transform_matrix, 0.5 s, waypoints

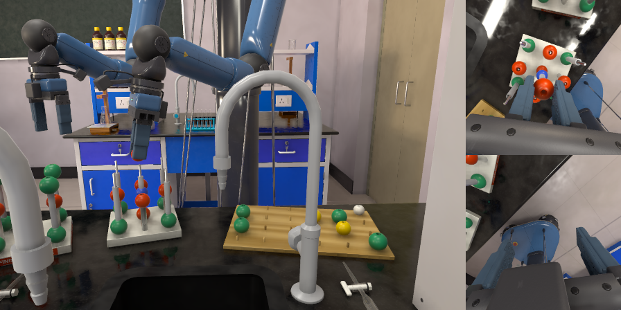R 487 -250 1002, 0 0 -100, -10 -99 0, 94. L 521 50 974, 15 -13 -98, -66 -75 0, 29. Base. Camera 1067 521 1135, -88 -40 -24, -41 91 -1
right matrix: 0.995 -0.102 -0.001 0.487 -0.102 -0.995 0.001 -0.250 -0.001 -0.001 -1.000 1.002; gripper: 0.094
left matrix: 0.739 -0.658 0.147 0.521 -0.646 -0.753 -0.126 0.050 0.194 -0.001 -0.981 0.974; gripper: 0.029
base: 0.000 0.000 0.000

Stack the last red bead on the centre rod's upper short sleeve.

right matrix: 0.995 -0.102 -0.001 0.487 -0.102 -0.995 0.002 -0.250 -0.002 -0.001 -1.000 1.002
left matrix: 0.739 -0.658 0.146 0.519 -0.646 -0.753 -0.125 0.051 0.192 -0.001 -0.981 0.959; gripper: 0.024
